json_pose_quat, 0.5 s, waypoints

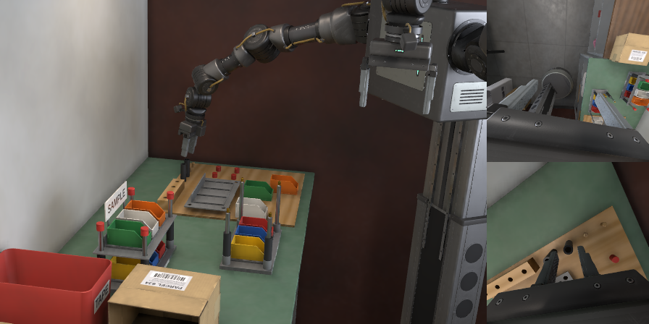R 478 -726 104, 12 -14 -98, -75 -66 0, 37. L 400 369 546, 0 0 -100, 76 -65 0, 110. Base. Camera 1140 1410 840, -36 -87 -33, -93 37 4
{"right": {"position": [0.478, -0.726, 0.104], "rotation": [0.039, 0.908, -0.408, 0.086], "gripper": 0.037}, "left": {"position": [0.400, 0.369, 0.546], "rotation": [0.001, -0.907, -0.420, 0.002], "gripper": 0.110}, "base": [0.000, 0.000, 0.000]}

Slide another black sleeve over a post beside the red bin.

{"right": {"position": [0.478, -0.726, 0.075], "rotation": [0.040, 0.906, -0.413, 0.087]}, "left": {"position": [0.400, 0.370, 0.546]}}
